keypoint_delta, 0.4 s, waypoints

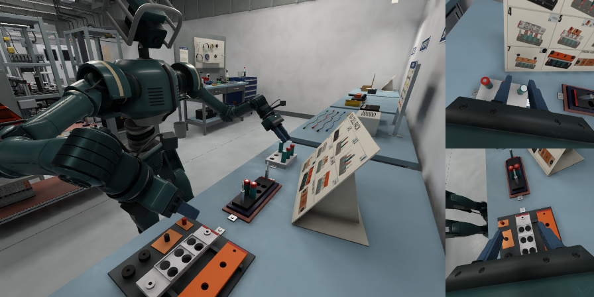R -89 270 344, 38 76 52, 80 0 -59, 72. L 283 306 857, 58 69 -44, -61 0 -80, 34. Base. Camera 428, 0 38 92, 100 -1 0

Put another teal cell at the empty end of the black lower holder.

R500500500501500501501500501 L518525525 B500500500
